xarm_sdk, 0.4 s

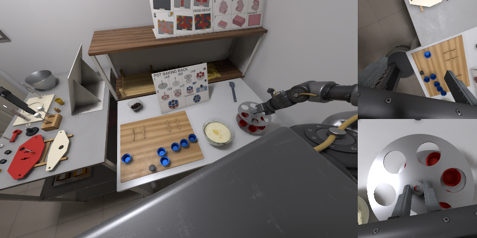R 348 -696 899, 38 -8 -92, -22 -98 0, 23. L 460 300 1242, 0 0 -100, 72 -69 0, 110. Base. Head -26 54. Camera 116 -33 1512, 53 -25 -81, -43 -90 0
right.set_servo_cartesian([348.4, -696.1, 899.1, -179.7, -22.8, -12.9])
right.set_gripper_position(179)
left.set_servo_cartesian([460.1, 299.8, 1242.3, 179.9, -0.2, 46.0])
left.set_gripper_position(850)
base.move(0.0, 0.0, 0.0)
head.move(-25.7, 54.3)

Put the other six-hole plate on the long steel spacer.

right.set_servo_cartesian([339.4, -720.1, 891.5, -179.9, -22.7, -14.9])
right.set_gripper_position(0)
left.set_servo_cartesian([460.2, 300.5, 1242.1, 179.9, -0.2, 46.0])
base.move(-0.1, -0.1, 0.0)
